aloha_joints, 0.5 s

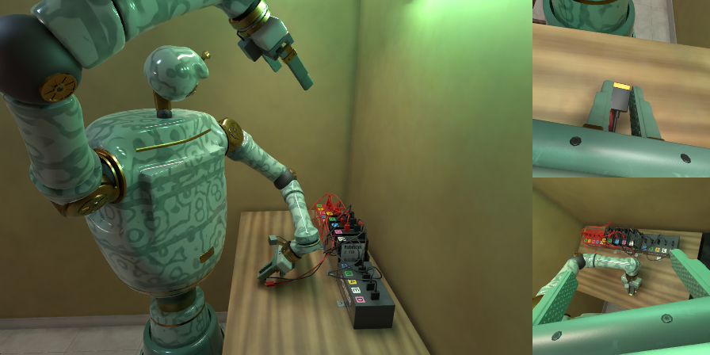R joints 144 26 -87 91 -68 76 4, 383 36 692, 23 68 -69, 80 -54 -27, 110. L joints 35 47 -70 100 123 -105 100, 213 194 38, -67 -27 -69, -38 93 1, 21. Torso joints 364. Base. Camera 645 -542 700, -46 82 -34, 88 48 -2
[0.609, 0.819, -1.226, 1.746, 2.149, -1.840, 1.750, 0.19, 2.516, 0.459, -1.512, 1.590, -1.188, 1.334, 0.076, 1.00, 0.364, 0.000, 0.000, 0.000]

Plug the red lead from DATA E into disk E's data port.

[0.533, 0.806, -1.110, 1.729, 2.094, -1.619, 1.849, 0.00, 2.517, 0.458, -1.512, 1.587, -1.187, 1.336, 0.074, 1.00, 0.363, 0.000, 0.000, 0.000]
